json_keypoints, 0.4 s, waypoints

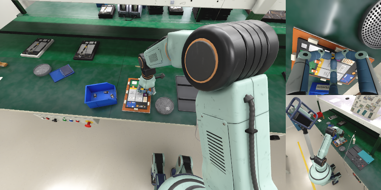R 455 227 29, 0 0 -100, -99 13 0, 9, tips 0 -13 132, 11 6 132, -10 7 132. Base. Head 5 58. Camera 50 216 636, 53 5 -85, 9 -100 0
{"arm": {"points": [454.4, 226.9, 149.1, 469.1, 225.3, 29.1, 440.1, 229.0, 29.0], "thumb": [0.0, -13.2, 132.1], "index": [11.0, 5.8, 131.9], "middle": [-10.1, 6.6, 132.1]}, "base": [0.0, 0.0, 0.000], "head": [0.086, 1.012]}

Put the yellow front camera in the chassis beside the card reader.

{"arm": {"points": [453.6, 227.4, 144.0, 467.8, 226.0, 24.1, 441.9, 229.5, 23.8], "thumb": [0.0, -10.5, 130.8], "index": [9.0, 3.8, 130.9], "middle": [-11.1, 6.6, 132.1]}, "base": [0.0, 0.1, 0.000]}
